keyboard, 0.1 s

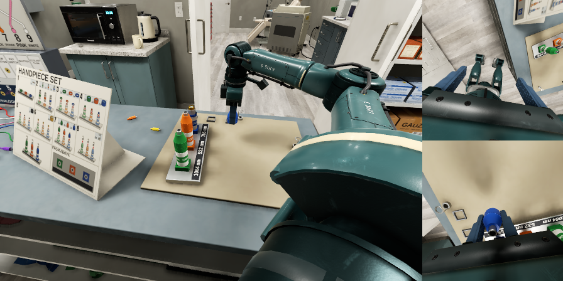R 75 356 586, 0 100 0, -14 0 -99, 35. L -241 56 129, 0 100 0, 68 0 73, 110. Base. Head -47 38. Camera 457, 0 62 79, 100 0 0

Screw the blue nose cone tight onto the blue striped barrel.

R> a11 r7 w1 q9 x10
